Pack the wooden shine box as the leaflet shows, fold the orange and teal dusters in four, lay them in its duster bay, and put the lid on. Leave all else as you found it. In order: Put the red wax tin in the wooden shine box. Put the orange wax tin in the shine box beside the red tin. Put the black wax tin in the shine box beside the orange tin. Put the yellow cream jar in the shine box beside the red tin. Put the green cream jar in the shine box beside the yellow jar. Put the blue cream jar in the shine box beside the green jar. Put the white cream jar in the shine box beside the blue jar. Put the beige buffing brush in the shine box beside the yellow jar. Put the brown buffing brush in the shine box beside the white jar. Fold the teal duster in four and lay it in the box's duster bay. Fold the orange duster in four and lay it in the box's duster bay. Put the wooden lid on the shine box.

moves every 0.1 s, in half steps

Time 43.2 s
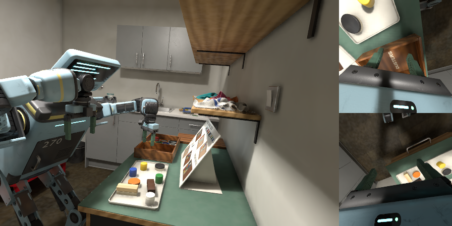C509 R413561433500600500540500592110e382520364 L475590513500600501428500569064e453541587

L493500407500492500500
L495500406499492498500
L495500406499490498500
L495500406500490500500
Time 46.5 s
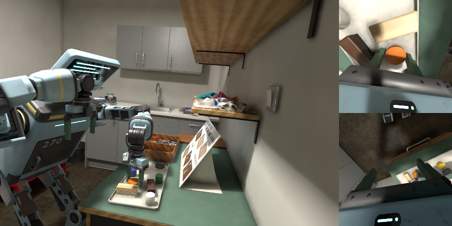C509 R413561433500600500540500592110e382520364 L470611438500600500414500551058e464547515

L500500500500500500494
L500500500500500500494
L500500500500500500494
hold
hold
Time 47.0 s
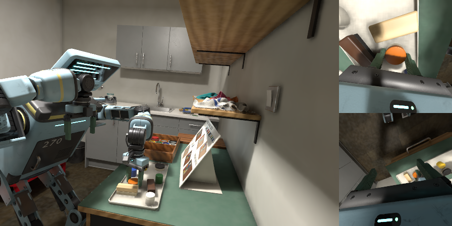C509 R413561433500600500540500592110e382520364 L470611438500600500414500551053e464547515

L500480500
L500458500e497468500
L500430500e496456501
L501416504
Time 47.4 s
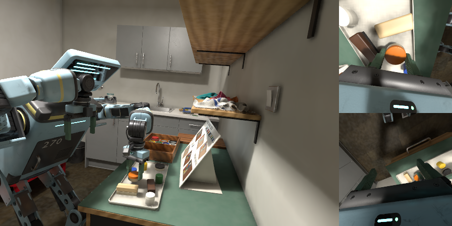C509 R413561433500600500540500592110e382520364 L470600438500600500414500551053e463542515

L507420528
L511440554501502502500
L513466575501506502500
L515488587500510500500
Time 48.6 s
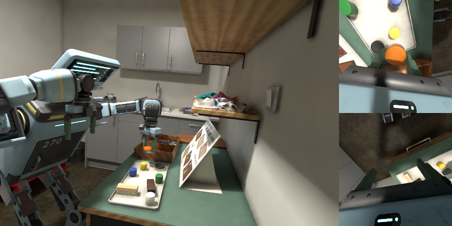C509 R413561433500600500540500592110e382520364 L480589491500600500424500565053e463538564

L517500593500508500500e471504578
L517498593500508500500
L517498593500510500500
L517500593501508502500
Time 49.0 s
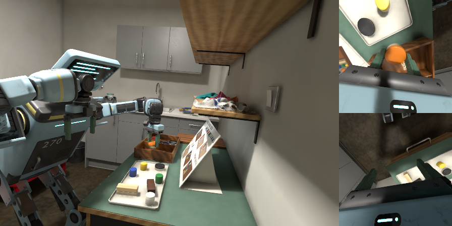C509 R413561433500600500540500592110e382520364 L484589511500600499428501570053e456540581

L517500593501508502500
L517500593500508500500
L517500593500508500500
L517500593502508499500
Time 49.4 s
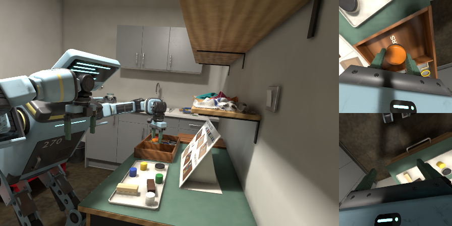C509 R413561433500600500540500592110e382520364 L487589531500600499433500574053e447544594

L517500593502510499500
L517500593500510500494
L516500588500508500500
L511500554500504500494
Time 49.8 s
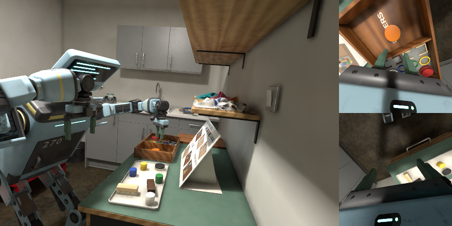C509 R413561433500600500540500592110e382520364 L491589550500600499438501578041e438548604

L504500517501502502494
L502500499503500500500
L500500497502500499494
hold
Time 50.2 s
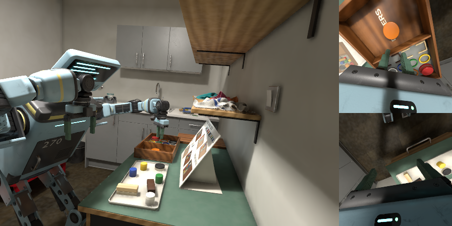C509 R413561433500600500540500592110e382520364 L491589550500600500438500579030e438548604

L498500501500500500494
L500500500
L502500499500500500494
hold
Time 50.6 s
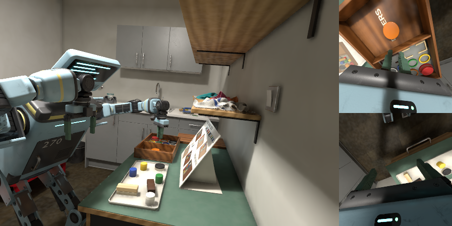C509 R413561433500600500540500592110e382520364 L491589550500600500438500579018e438548604

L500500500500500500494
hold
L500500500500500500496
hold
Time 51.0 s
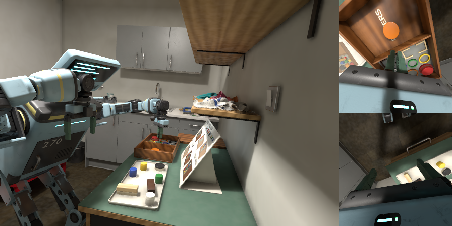C509 R413561433500600500540500592110e382520364 L491589550500600500438500579006e438548604

L500500500500500500497
hold
L497502497500502500540
L495502488500506500540
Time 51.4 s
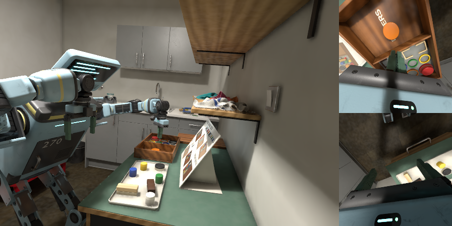C509 R413561433500600500540500592110e382520364 L491589550500600500439500579011e438548604

L492504478500510500540
L486506467500514500539
L483510464500516500534
L486516467500516500500
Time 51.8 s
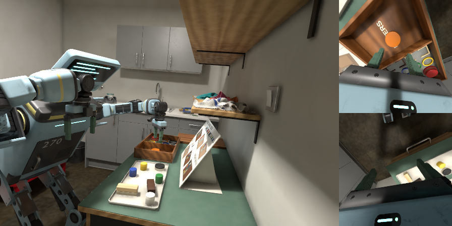C509 R413561433500600500540500592110e382520364 L488591543500600500448500585066e440548603

L490520472498512501500
L493526482
L495526491500500500500
L498520494
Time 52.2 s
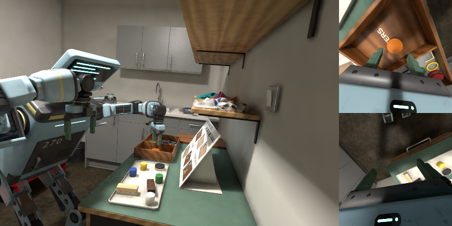C509 R413561433500600500540500592110e382520364 L487596539500600500451500587066e441549601

L499512496
hold
hold
hold
L500510500
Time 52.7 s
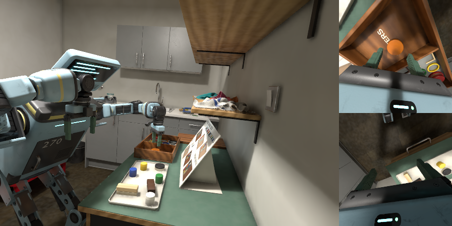C509 R413561433500600500540500592110e382520364 L487597539500600500451500587066e441549601

L500522500
L500538500
L500546500500500500497
L500546500
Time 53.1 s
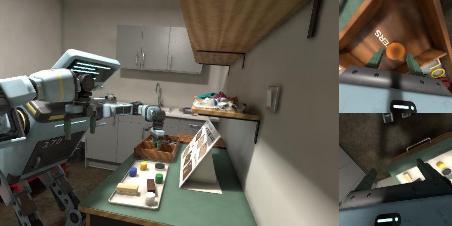C509 R413561433500600500540500592110e382520364 L487606539500600500450500587063e441551601

L499540498
L499530498
L500520500
L500510500
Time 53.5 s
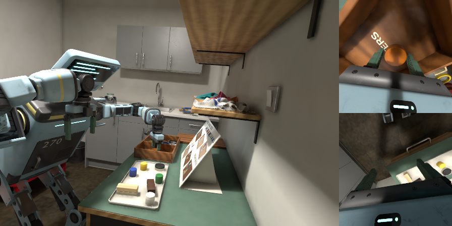C509 R413561433500600500540500592110e382520364 L487611539500600500451500587063e441553601

hold
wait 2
L500498500500500500493
hold
L500500500500500500493
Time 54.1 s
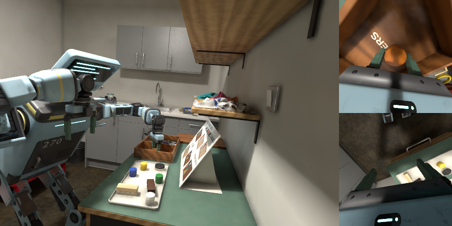C509 R413561433500600500540500592110e382520364 L487611539500600500450500587056e441553601

L500500500500500500493
hold
L500500500500500500493
hold
L500500500500500500493
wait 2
L500484500
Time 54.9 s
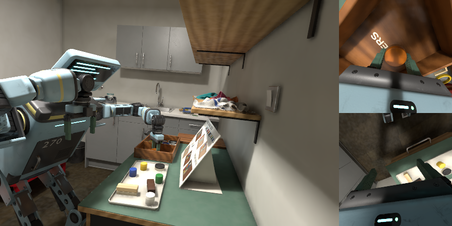C509 R413561433500600500540500592110e382520364 L487612539500600500450500587053e441553601

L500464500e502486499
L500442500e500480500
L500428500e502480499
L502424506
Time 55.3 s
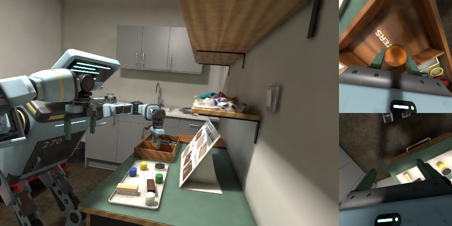C509 R413561433500600500540500592110e382520364 L487600539500600500450500587053e441549601

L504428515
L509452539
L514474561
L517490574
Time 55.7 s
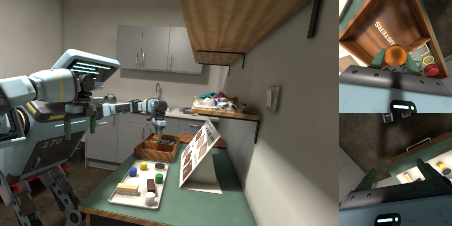C509 R413561433500600500540500592110e382520364 L489589547500600500451500587053e438548604

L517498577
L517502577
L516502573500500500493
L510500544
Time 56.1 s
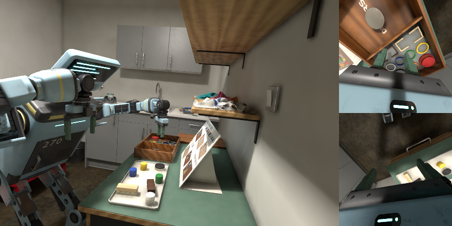C509 R413561433500600500540500592110e382520364 L492589563500600499451500587041e432550609

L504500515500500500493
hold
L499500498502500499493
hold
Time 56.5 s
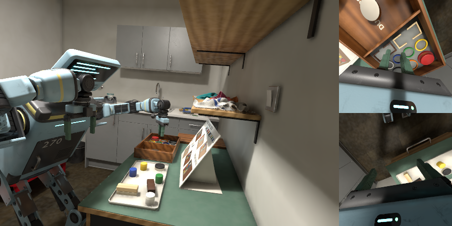C509 R413561433500600500540500592110e382520364 L493589565500600500451500587027e431550609

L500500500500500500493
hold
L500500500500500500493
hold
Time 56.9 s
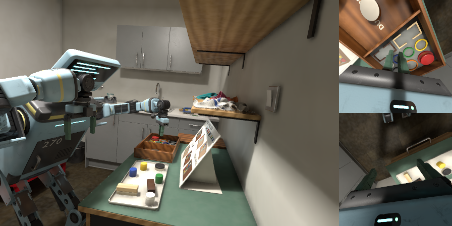C509 R413561433500600500540500592110e382520364 L493589565500600500451500587013e431550609

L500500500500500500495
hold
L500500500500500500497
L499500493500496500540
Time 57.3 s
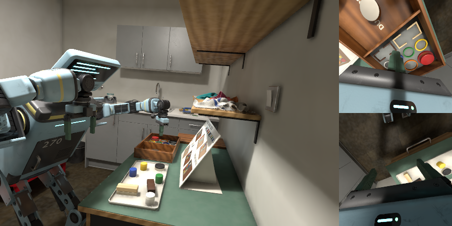C509 R413561433500600500540500592110e382520364 L493589565500600500451500587000e431550609

L496500483500490500540
L492500465500482500540
L489502449500474500540
L489502439500468500531
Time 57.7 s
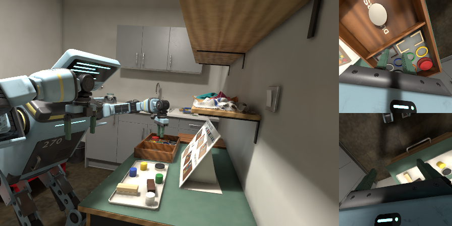C509 R413561433500600500540500592110e382520364 L491589558500600500440500580042e434550608

L489502439500466500500
L487500441500466500507
L487500441500468500500
L488504445500470500504
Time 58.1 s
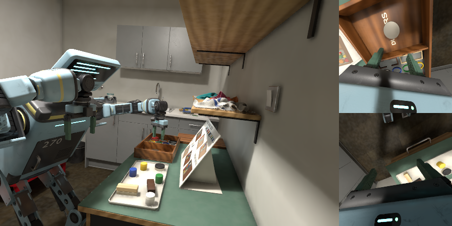C509 R413561433500600500540500592110e382520364 L488589545500600500422500563064e439549603

L490510454500472500500
L492520462500480500500
L494534471
L495538478e509502492
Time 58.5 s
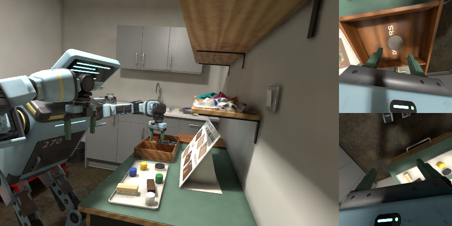C509 R413561433500600500540500592110e382520364 L487594536500600500414500551068e443549599

L497532487e505500496
L499518493
L499508496
hold
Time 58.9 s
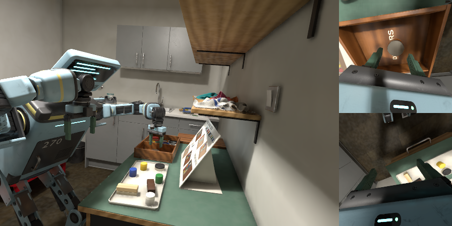C509 R413561433500600500540500592110e382520364 L486599534500600500414500551068e444550599

L500500500
hold
L500508500
L500520500
L498538501
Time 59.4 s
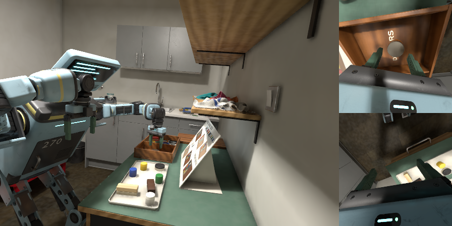C509 R413561433500600500540500592110e382520364 L486600534500600500414500551068e444550599

L498554501
L498556501
L498540501
L500522500
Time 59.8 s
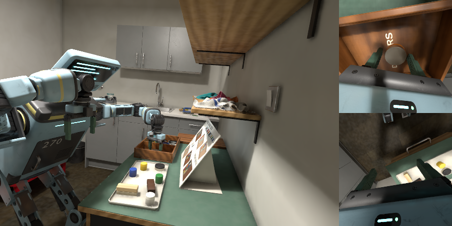C509 R413561433500600500540500592110e382520364 L486611534500600500414500551068e444553599

hold
hold
hold
L500500500500500500460
L500500500500500500460
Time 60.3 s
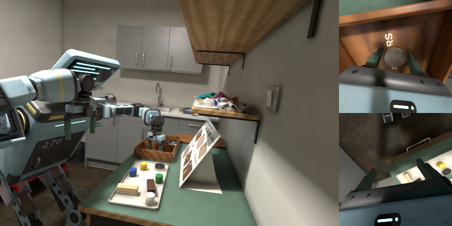C509 R413561433500600500540500592110e382520364 L486612534500600500414500551061e444553599

L500500500500500500460
L500500500500500500490
L500500500500500500490
L500500500500500500490
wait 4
L500494500
L500486500
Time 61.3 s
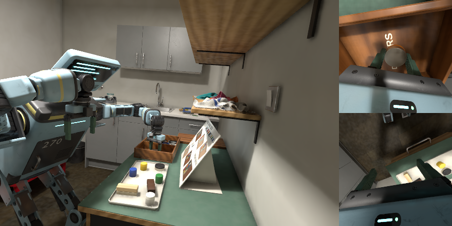C509 R413561433500600500540500592110e382520364 L486611534500600500414500551053e444553599

L500474500
L500468500
L500468500
L500474500
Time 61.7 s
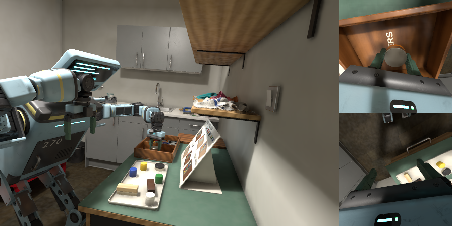C509 R413561433500600500540500592110e382520364 L486605534501600500414501551053e443552599

L502480499
L502486499
L500492500
hold
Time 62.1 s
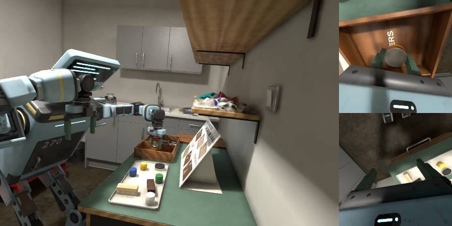C509 R413561433500600500540500592110e382520364 L486602534500600500414500551053e444551599

hold
hold
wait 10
R508502501507500496497 L500490500
R518506503515500493500 L500478500
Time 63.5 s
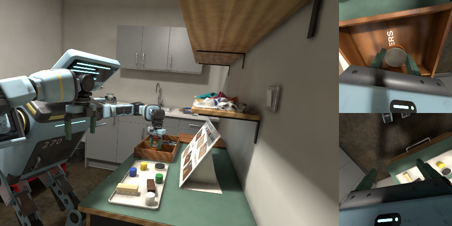C509 R414561433501600502540498592107e382521363 L486602534500600500414500551053e444551599

R529510504522502489493 L500462500
R539512507527502486486 L502452499e505482496
R548514505531502485500 L499446493e508478491
R551516502531502485495 L499446486501500502500e511478485
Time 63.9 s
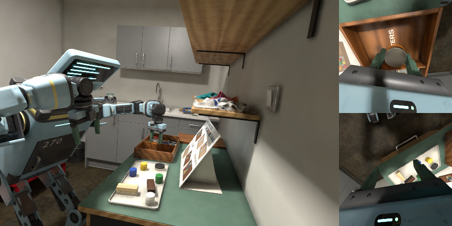C509 R422563434510597520540477589093e379528358 L486592534501600500414501551053e444548598

R547514503531502485500 L498456478
R541510505533502483495 L497470471
R532504504533502483500 L496482470
R524504504531502485495 L497488468
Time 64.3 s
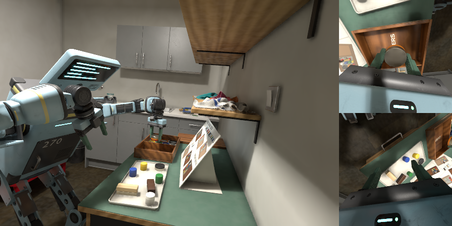C509 R431566435522588542537452580083e375539352 L485585528500600500414500551053e448545594

R529504504531502485500e472540479 L494490461
R537506503531502485495e476540484 L493490454
R540508501533502483500 L494488448
R541508500533502483496 L495488447
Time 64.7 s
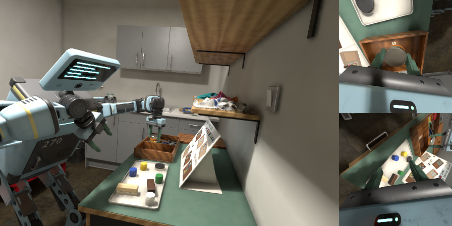C509 R438567435532573561531431566073e370548348 L484582519500600500414500551053e452543588

R541508500531504485500 L494490448
R541506500531504485495 L492490450
R543506498531502485500 L492490450
R541506497531502485495 L494488448
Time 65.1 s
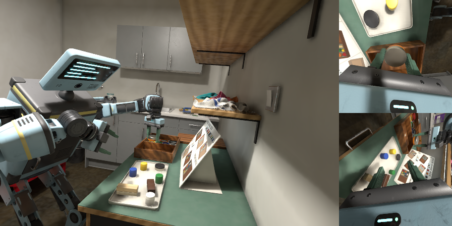C509 R447569435541553575523415547064e367560347 L482580508500600500414500551053e457541579

R541506497533502483500 L494488448
R540506498533502483495 L492488450
R533504499531504485500e496554508 L493488451e517484460
R526500500531504485496e493554511 L495490453e511482460
